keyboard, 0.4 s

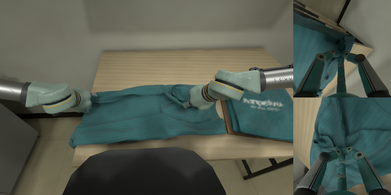R 179 480 368, -18 89 42, 1 43 -90, 0, tips 0 -3 147, 7 3 148, -7 3 148. L -256 493 392, -3 80 59, -88 -29 36, 1, tips 0 5 147, 8 -7 146, -7 -8 147. Base. Head -3 50. Camera 537, 0 77 64, 100 0 0

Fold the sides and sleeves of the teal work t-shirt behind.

R> z57 L> z45
